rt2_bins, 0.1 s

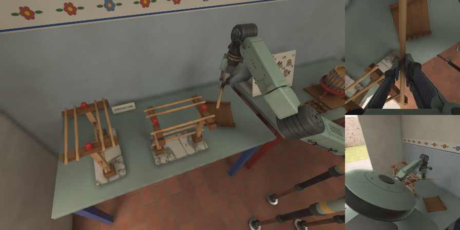R 757 169 1098, 6 3 -100, -86 -50 -7, 11. Base. Camera 461 756 1590, 49 -42 -76, -65 -76 0

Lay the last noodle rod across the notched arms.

0 125 144 137 129 126 118 255 128 128 128
